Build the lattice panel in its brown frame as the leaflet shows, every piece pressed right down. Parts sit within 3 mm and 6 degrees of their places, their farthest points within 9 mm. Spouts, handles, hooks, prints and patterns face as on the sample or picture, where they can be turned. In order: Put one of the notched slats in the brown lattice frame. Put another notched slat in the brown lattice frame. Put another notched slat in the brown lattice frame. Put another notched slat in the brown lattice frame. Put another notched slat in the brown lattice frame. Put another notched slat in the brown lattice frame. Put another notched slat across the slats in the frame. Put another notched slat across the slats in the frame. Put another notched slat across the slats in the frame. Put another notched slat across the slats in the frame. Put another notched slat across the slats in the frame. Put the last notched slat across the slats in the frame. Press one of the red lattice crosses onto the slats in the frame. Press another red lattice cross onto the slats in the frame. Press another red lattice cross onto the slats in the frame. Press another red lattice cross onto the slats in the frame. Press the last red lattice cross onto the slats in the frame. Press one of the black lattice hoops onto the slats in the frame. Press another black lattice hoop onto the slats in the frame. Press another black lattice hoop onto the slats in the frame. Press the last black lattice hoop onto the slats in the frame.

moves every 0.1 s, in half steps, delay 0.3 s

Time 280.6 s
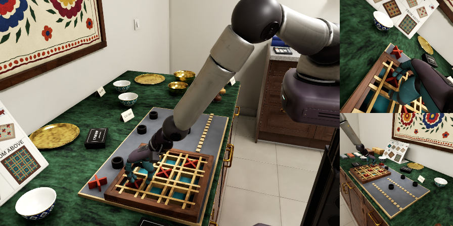C527 R475640413499600500405499531035t515522624i524572626m507572625r490540566l479539559e545513390

hold
hold
R487486505t500497500i500504500m500504500
R469476507
R439474514
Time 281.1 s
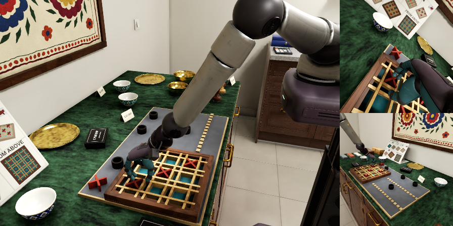C527 R475638413500600500405500531034t515522624i524571625m507571625r490540566l479539559e546511390

R417480518
R397490521
R387494523500502500500
R387498523
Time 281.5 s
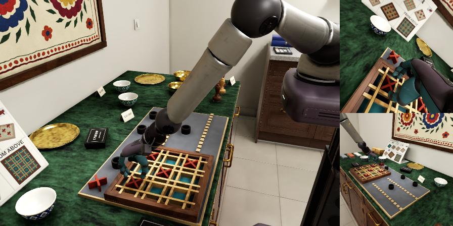C527 R469635414500600500405500531040t514519624i524575625m507575625r490540566l479539559e545511392

R395500522
R413506517
R430512513
R453518511
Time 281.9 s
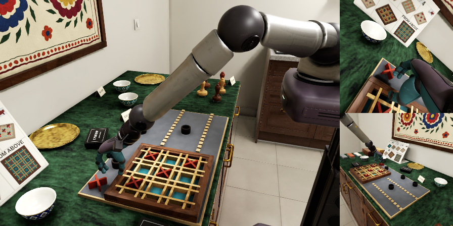C527 R450635417501600500405501532041t514519624i524575625m507575625r490540566l479539559e540520396

R472520506
R489514504
hold
hold
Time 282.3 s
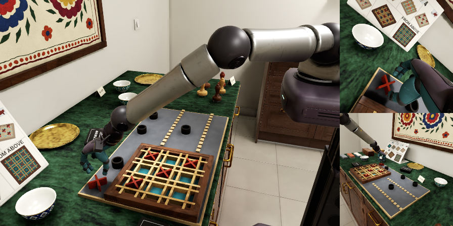C527 R438637420501600500405501532041t514519624i524575625m507575625r490540566l479539559e535531402

hold
R502514499t501505500i500496500m500495500
R501530497500498500500
R501538497i500496500m500495500
R502534499t500504500i500496500m500495500
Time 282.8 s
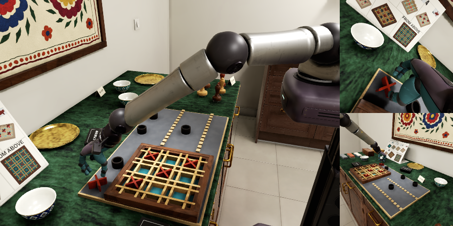C527 R437639420500600500405500532041t514519624i524575625m507575625r490540566l479539559e535534403

R503520501i500496500m500495500
R503510501t500503500i500496500m500495500
Rt500503500i500496500m500495500
Rt500503500i500496500m500495500
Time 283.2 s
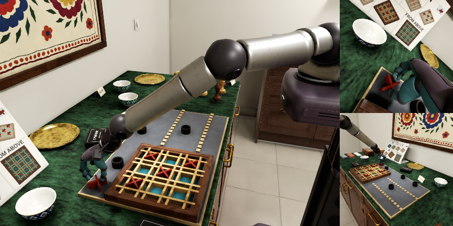C527 R436643419500600500405500531031t515524624i524571625m507570625r490540566l479539559e534539403

Rt500503500i500496500m500495500
R503496501i500499500m500499500
R503486501t501510498i499497499m499496498r500500498l500500499
R504472500t501518495i499493498m499493497r500500497l501500497
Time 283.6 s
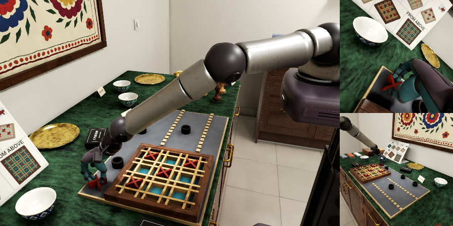C527 R436645419500600500405500531023t515527624i524566625m507564625r490540566l479539559e534541404

R503452501t502520494i499491498m499491496e507464489
R506434500t501519494i499490497m500490496r500500497
R526430495i499490497m500489496r500500497l500500498
R555434488l500500498
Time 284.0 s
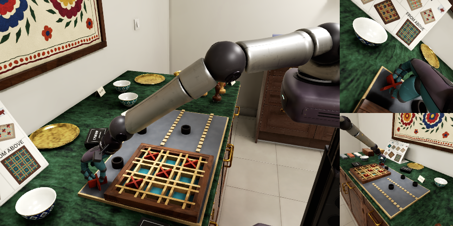C527 R436645419500600500405500531020t516528624i523565625m506563625r490540565l479539559e534539403

R592454479r499500497l500500498
R618472473t502519494r499500497l500501498
R634488470500500500500
R640496469r500501497l500501498
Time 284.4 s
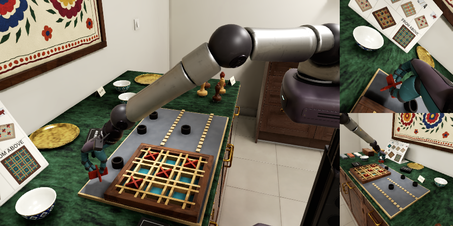C527 R440634418500600500405500531017t515530624i523563625m507561625r491540561l479539555e536528400

R642498469
R642500469
R642498469r500501499l500501499
R640500469
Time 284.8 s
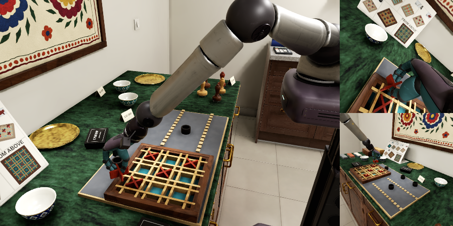C527 R460630413499600500405499531017t515530624i523563625m508561625r490540558l478540553e544512393

R634502471
R624506473r500501499
R604516476
R583526482
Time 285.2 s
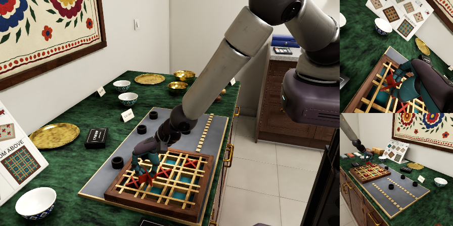C527 R484630408499600500405499531017t515530624i523563625m508561625r490542557l478541552e553503386

R554532491
R530532495
R513522500
hold
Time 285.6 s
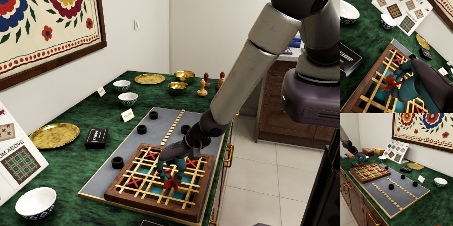C527 R502632403499600500405499531017t515530624i523563625m508561625r490542556l478542551e560501380

hold
hold
hold
R505500502492498503500
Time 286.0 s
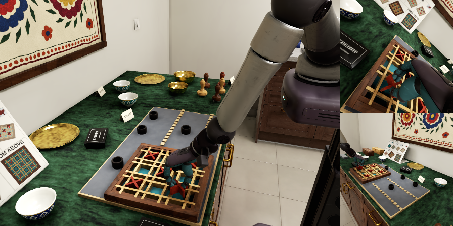C527 R506637403500600500405500531017t515530624i523563625m508561625r490542556l478542551e560504378

R505500502486498507500
R505500502486498507500
R503498501i500493498m498489495
hold
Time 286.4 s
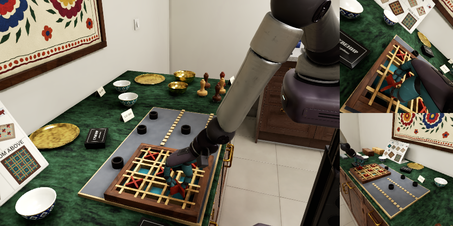C527 R506637403500600500405500531017t515530624i523563625m508561625r490542556l478542551e559504379

hold
hold
hold
R503500501500498500500
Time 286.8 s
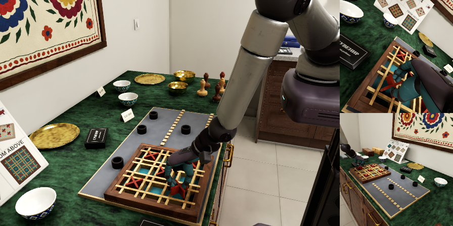C527 R506637403496600493405499530017t515530624i523563625m507561625r490542556l478542551e554502385

R503504501
R503508501
R501512502
R501518502
R503522501
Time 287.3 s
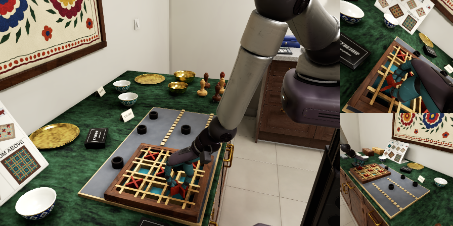C527 R506637403497600493405499530017t515530624i523563625m507561625r490542556l478542551e554502385

R503528501
R504528500
R503524501
R503516501
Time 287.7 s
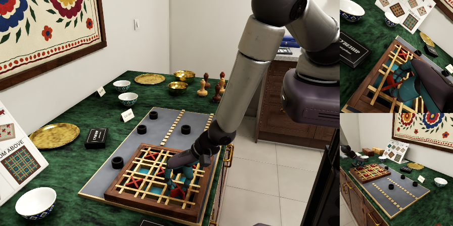C527 R506640403497600493404499530017t515530624i523563625m507561625r490542556l478542551e553505385

hold
hold
hold
R503502501t501510497i500497499m499495498
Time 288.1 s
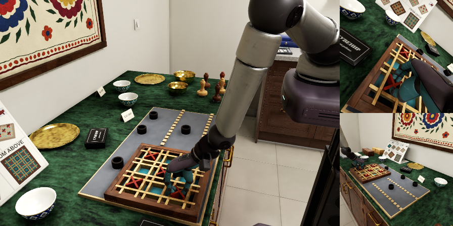C527 R506643403496600493404499530017t515530624i523563625m507561625r490542556l478542551e552508385

R503498501t500501500i500499500m500499500
R503496501t500498500i500502500m500502500
R504490500t500496500i500504500m500504500
R508476499t500494500i500508500m500510500r500499502l500499501
R515462499500498500500t500494500i501508500m499510500r500497503l500499504
R531468493508498497500t500497500i501505500m500506500r500498506l500499503
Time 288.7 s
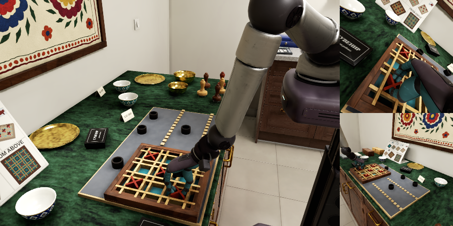C527 R506643403497600493404499530019t515528624i523563625m507562625r490542556l478542551e552508385

R545484488512500493500i501501500m500501500r500499504l501499505
R539508485512500493500m500499500r500500503l501499504
R524522491r500500502l501499504
R510530498504500499500r500500502
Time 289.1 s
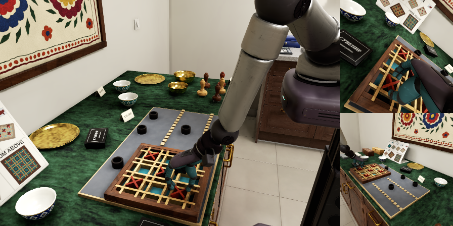C527 R508639402498600495404499529035t515522624i524572625m507572625r490540560l478540555e554503384

R503530503r500500502
R503524501r500500502l500500501
R507518502r500500502
R507504502i499504501m500503503
